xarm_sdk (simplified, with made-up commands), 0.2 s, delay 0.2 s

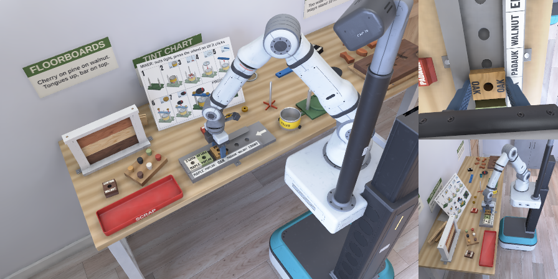R 372 359 39, 0 -1 -100, -100 0 0, 57. Base. Camera -484 747 1119, 63 -26 -73, -48 -87 -10
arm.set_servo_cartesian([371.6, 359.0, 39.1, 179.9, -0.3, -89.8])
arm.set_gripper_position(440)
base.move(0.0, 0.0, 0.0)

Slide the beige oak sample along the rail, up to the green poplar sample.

arm.set_servo_cartesian([372.7, 378.8, 38.8, 180.2, -0.2, -89.7])
arm.set_gripper_position(363)
base.move(-0.1, 0.0, 0.0)
